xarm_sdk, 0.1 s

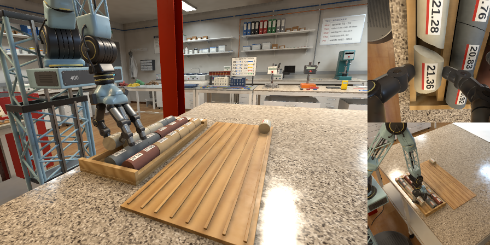R 436 -142 78, 7 0 -100, 100 -1 7, 39, tips 0 -33 175, 30 95 176, 0 30 178, -30 95 176. Base. Camera 931 -636 301, -41 87 -27, 91 42 -3
arm.set_servo_cartesian([436.5, -142.0, 77.8, 175.8, 0.1, 89.5])
arm.set_gripper_position(216)
arm.move_thumb(0.0, -32.5, 175.5)
arm.move_index(30.3, 94.7, 175.9)
arm.move_middle(0.0, 29.6, 177.8)
arm.move_ring(-30.3, 94.7, 176.2)
base.move(0.0, 0.0, 0.0)

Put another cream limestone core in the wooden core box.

arm.set_servo_cartesian([436.3, -135.3, 59.7, 175.8, 0.1, 89.5])
arm.set_gripper_position(136)
arm.move_thumb(0.0, -5.9, 165.3)
arm.move_index(30.3, 94.4, 176.1)
arm.move_middle(0.0, -10.4, 159.8)
arm.move_ring(-30.3, 94.4, 176.4)
